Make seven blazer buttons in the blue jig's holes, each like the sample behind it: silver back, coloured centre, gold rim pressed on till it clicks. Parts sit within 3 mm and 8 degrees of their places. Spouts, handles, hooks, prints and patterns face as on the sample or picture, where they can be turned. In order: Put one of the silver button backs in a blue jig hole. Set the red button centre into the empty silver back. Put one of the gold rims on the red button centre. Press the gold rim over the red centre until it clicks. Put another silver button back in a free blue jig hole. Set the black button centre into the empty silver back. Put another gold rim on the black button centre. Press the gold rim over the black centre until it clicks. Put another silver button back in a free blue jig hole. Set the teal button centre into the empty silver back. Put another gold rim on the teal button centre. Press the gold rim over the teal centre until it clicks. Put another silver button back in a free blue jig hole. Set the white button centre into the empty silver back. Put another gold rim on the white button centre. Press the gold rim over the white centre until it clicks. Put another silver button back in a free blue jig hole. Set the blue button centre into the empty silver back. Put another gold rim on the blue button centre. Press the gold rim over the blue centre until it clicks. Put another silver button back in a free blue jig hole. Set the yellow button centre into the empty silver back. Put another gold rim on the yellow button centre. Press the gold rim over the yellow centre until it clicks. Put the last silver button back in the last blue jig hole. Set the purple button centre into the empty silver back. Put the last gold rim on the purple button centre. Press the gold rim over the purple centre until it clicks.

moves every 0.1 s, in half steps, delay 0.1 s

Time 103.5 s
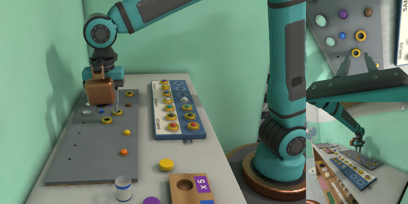C524 R465589435500600500600500504043

hold
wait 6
R502516504
R500532504
R500540504
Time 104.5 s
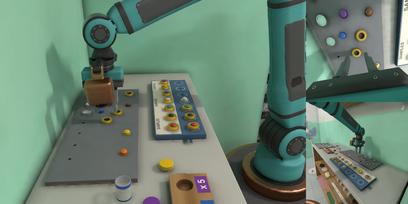C524 R465589435500600500600500504043

R500536502
R502526502
R502518502
hold
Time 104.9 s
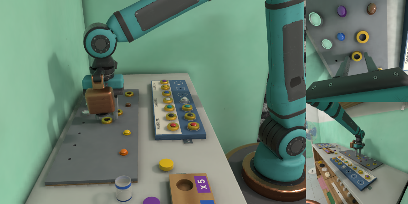C524 R465596436500600500600500504043

hold
R502500502
R502498502500500500460
R502498502500500500460
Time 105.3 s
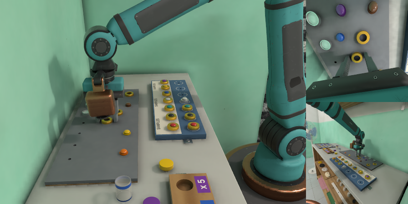C524 R465597436500600500600500504043

R502498500500500500467
hold
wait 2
R502474502
R504452504
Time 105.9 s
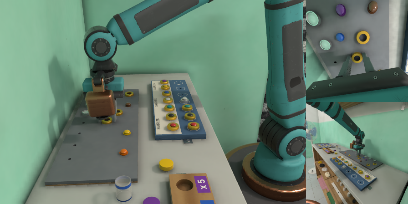C524 R465597436500600500600500504032

R520438511
R541440522
R571454537
R594468549
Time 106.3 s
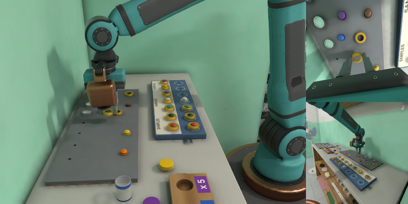C524 R467590437500600500600500504032

R612482558
R620490560
R620496563
R620498562
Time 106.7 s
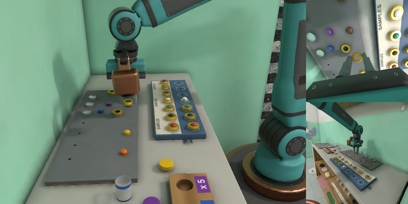C524 R483586445499600500600501504032

R620498562
R620498563
R620498562
R620500561
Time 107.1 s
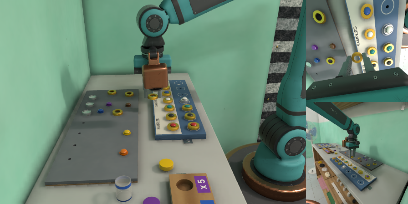C524 R502586455499600500600501504032

R612502556
R600504550
R577506539
R555506528
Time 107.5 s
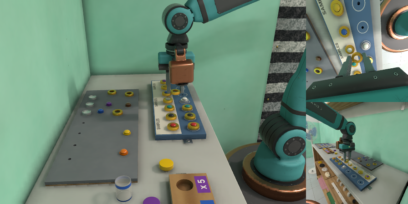C524 R520587464499600500600501504032

R531506515
R516502507
hold
hold
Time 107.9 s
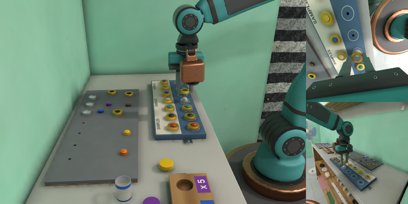C524 R527588468500600500600500504032

hold
R502514500
R502530500
R502538500
R502534500
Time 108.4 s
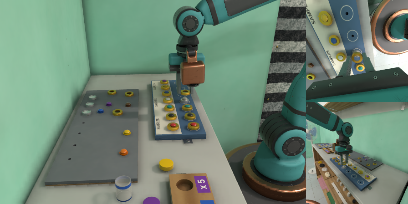C524 R527590468500600500600500504032

R502526500
R502518500
R502510500
hold
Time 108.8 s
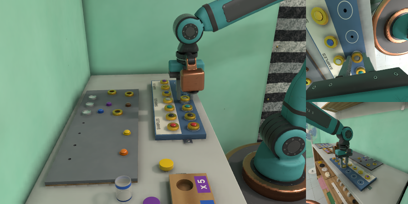C524 R527595468500600500600500504032

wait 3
R500500498
R500502498
hold
hold
R500502500500500500510
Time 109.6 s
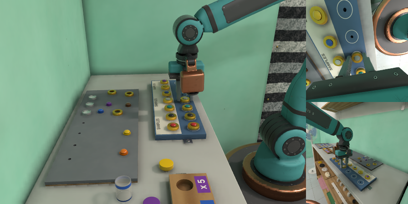C524 R527595468500600500600500504032

R502502500500500500509
hold
R502498498
R502490498
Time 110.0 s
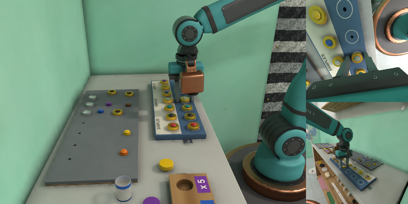C524 R527596468500600500600500504041

R500478500
R502474500
R502478500
hold
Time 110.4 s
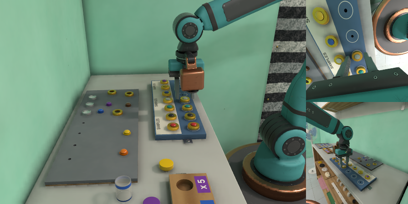C524 R527593468500600500600500504041

hold
hold
R502498498500500500481
hold
hold
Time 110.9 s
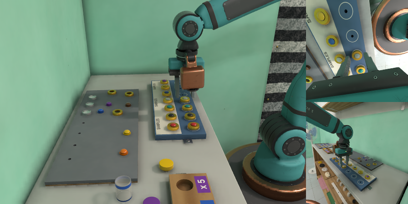C524 R527592468500600500600500504041

hold
R500504500
R500514500
R502524500
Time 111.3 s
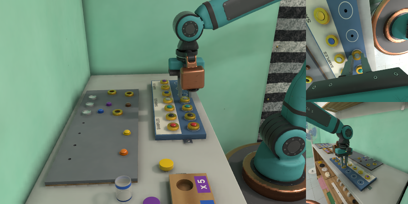C524 R527593468500600500600500504022

R502534500
R502534500
R502534500
hold
hold
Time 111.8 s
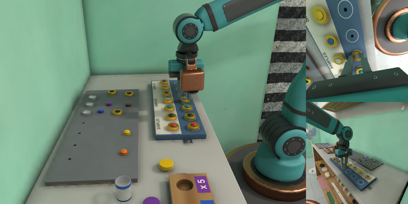C524 R527594468499600500600501504022

hold
R502500500
R500470500
R482454495
R458444490
R425458483500498502500
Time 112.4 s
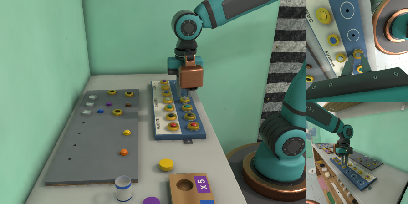C524 R525590467500600500600500504022

R399474476500496502515
R381488471
R373492468500496502500
R371496467500496502500
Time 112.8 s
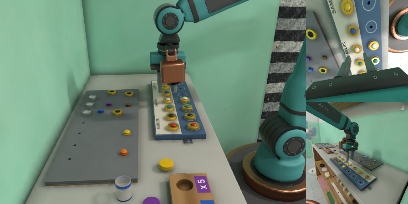C524 R509586464499600500600501505037

R369498469500496502500
R370498468500496502500
R370498469500496502500
R370498469500496502500
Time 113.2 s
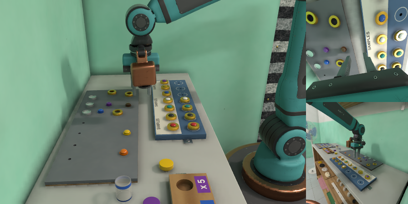C524 R488586459499600500600501507037

R370500470500496502500
R370500469500496502500
R372502471500494502500
R380506471
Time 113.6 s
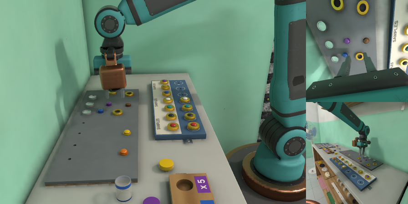C524 R467586454499600500600501510037

R394510475498496502500
R418512481
R441512487500498502500
R467508492
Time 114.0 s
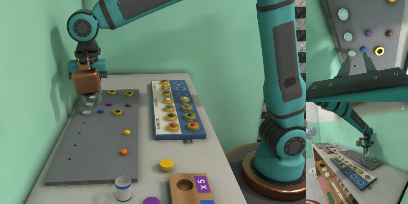C524 R450588450498600500599502512037

hold
R496500500500500502500
hold
hold
hold
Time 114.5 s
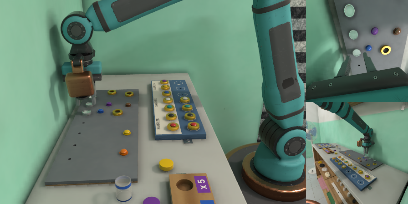C524 R447589449498600500599502512037

hold
hold
R504496502
hold
hold
R502496502
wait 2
R500516502
R498532502
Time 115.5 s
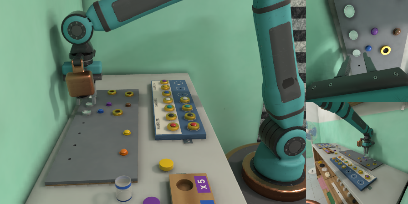C524 R447589449497600500599503512037

R498542502
R500538502
R502526502
R502516502
